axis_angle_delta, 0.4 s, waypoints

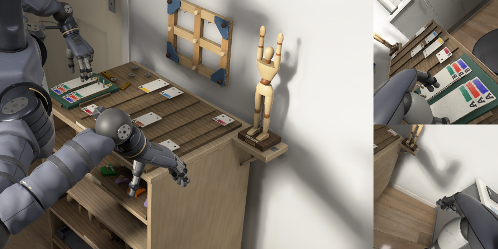R 341 -359 257, 0 0 -100, 94 34 0, 96, tips 15 -12 123, 21 106 124, 4 106 125, -13 107 122, -28 104 102. L 239 559 79, 0 0 -100, -49 87 0, 60, tips 15 -9 125, 24 -84 126, 7 -84 125, -10 -42 58, -22 -40 53. Base. Camera 126 -1453 1109, 21 82 -53, 97 -23 4

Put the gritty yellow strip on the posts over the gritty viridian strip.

right position: 0.0 0.0 0.0
left position: 3.0 -7.8 1.9; rotation: -0.52 0.85 0.05 0.1; gripper: 6.0; thumb: 0.0 -0.1 0.0; index: 0.0 0.0 0.0; middle: 0.0 0.0 0.0; ring: 0.0 0.0 0.5; little: 0.1 0.2 0.7
base: 0.0 0.0 0.0
